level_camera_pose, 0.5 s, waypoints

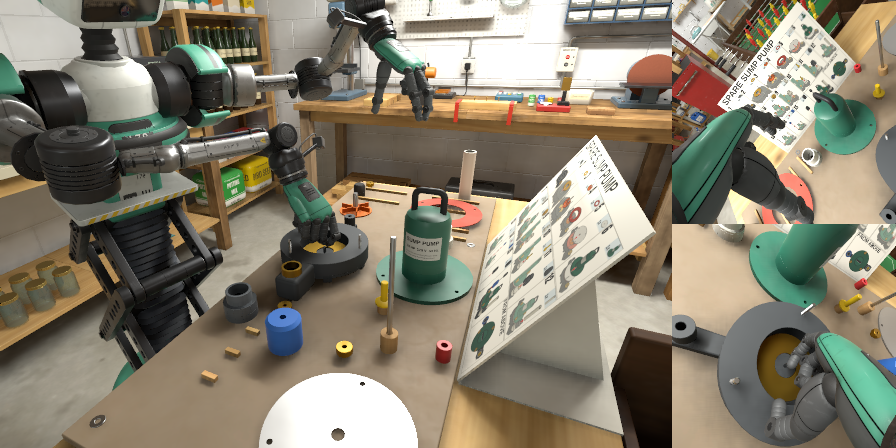R -59 384 722, -15 97 17, 75 23 -63, 25, tips 16 19 106, 17 75 107, 6 43 74, -10 40 66, -21 39 60. L 121 132 792, 0 100 0, -69 0 73, 96, tips 15 12 123, 24 -105 124, 6 -106 125, -10 -40 68, -22 -39 62. Base. Camera 1254, -1 43 90, 100 3 0
R485596431485597517575523437025t500500500i500500500m500500500r500500500l500500500 L530533448500600500431500573096t500500500i500500500m500500500r500500500l500500500 B500500500

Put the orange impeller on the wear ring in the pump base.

R484588428485597517575522437025t500501500 L528535453500600500433500574071t500482501i500520501m500518500r500500499l501500497
